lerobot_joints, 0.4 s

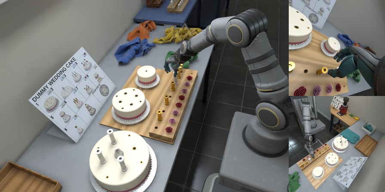R joints 30 32 -4 103 30 10 -32, 505 -263 171, 0 0 -100, 88 -47 0, 36, tips 13 15 104, 20 63 105, 5 64 105. Torso joints 589. Base. Camera 183 552 902, 37 -60 -71, -90 -42 -11
{"j1.pos": 30.0, "j2.pos": 32.1, "j3.pos": -3.7, "j4.pos": 102.5, "j5.pos": 29.7, "j6.pos": 9.7, "j7.pos": -31.9, "grip.pos": 45, "thumb_x.pos": 12.9, "thumb_y.pos": 14.8, "thumb_z.pos": 104.4, "index_x.pos": 19.8, "index_y.pos": 63.2, "index_z.pos": 105.1, "middle_x.pos": 4.8, "middle_y.pos": 63.9, "middle_z.pos": 105.1, "t1.pos": 588.6, "forward.pos": 0.0, "left.pos": 0.0, "turn_left.pos": 0.0}

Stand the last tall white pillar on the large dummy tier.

{"j1.pos": 36.8, "j2.pos": 45.5, "j3.pos": -1.2, "j4.pos": 93.0, "j5.pos": 32.7, "j6.pos": 4.9, "j7.pos": -34.6, "grip.pos": 45, "thumb_x.pos": 13.1, "thumb_y.pos": 14.4, "thumb_z.pos": 104.4, "index_x.pos": 19.8, "index_y.pos": 63.2, "index_z.pos": 105.1, "middle_x.pos": 4.8, "middle_y.pos": 64.0, "middle_z.pos": 105.0, "t1.pos": 588.3, "forward.pos": -0.1, "left.pos": -0.1, "turn_left.pos": 0.0}
